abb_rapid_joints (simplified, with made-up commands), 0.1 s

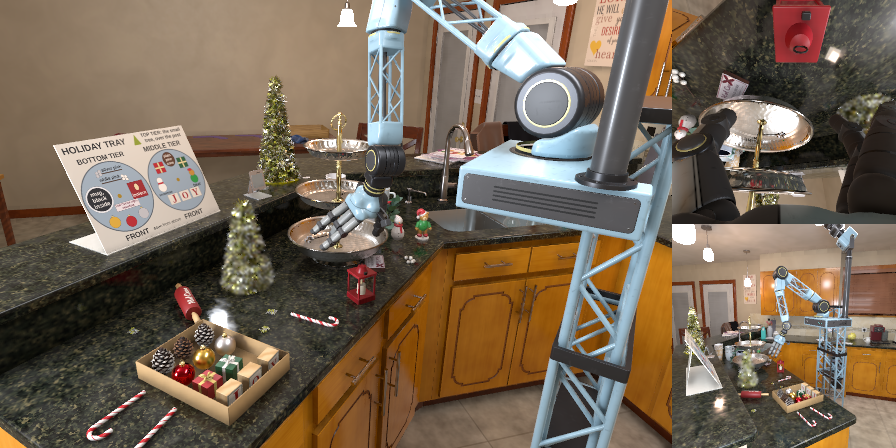R joints 11 51 14 139 31 -39 -97, 553 -35 177, 41 -18 -90, 45 89 2, 130, tips 0 -78 177, 30 122 160, 0 75 178, -30 124 157. Torso joints 876. Base. Camera -94 1044 681, 52 -78 -35, -83 -56 1
MoveAbsJ [11.2,50.8,13.8,139.2,31.4,-39.4,-97.5], v10, fine, tool0;
g_MoveTo 129.6;
Set_thumb [0.0,-78.3,176.6];
Set_index [30.3,121.7,159.7];
Set_middle [0.0,74.6,178.3];
Set_ring [-30.3,124.4,156.9];
Set_torso [875.7];
Set_base [0.0,0.0,0.0];

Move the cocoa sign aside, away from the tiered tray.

MoveAbsJ [19.5,49.9,12.1,139.7,14.7,-32.9,-99.6], v400, fine, tool0;
g_MoveTo 123.9;
Set_thumb [0.0,-76.2,176.5];
Set_index [30.3,125.1,156.4];
Set_middle [0.0,71.5,178.4];
Set_ring [-30.3,125.1,157.3];
Set_base [0.1,0.0,0.0];
